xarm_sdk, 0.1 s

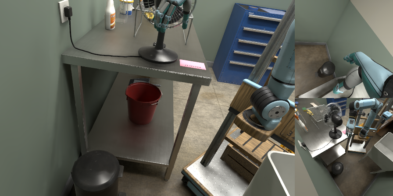R 642 -375 1120, -1 -1 -100, 100 -3 -1, 96, tips 15 -7 124, 21 103 125, 4 105 125, -13 104 122, -28 102 104. Camera 1166 86 1300, -56 -58 -59, -77 63 12
arm.set_servo_cartesian([642.4, -375.5, 1119.9, -179.5, 0.6, 88.3])
arm.set_gripper_position(850)
arm.move_thumb(15.1, -7.3, 124.2)
arm.move_index(21.1, 102.8, 124.9)
arm.move_middle(3.9, 104.9, 125.3)
arm.move_ring(-12.5, 103.6, 121.7)
arm.move_little(-28.1, 102.1, 103.5)

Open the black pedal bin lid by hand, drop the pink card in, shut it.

arm.set_servo_cartesian([670.9, -365.5, 1064.7, -179.6, 3.1, 82.8])
arm.set_gripper_position(759)
arm.move_thumb(15.1, 2.7, 126.2)
arm.move_index(21.1, 95.8, 126.9)
arm.move_middle(3.9, 102.9, 126.3)
arm.move_ring(-12.5, 101.5, 121.7)
arm.move_little(-28.1, 100.1, 104.5)
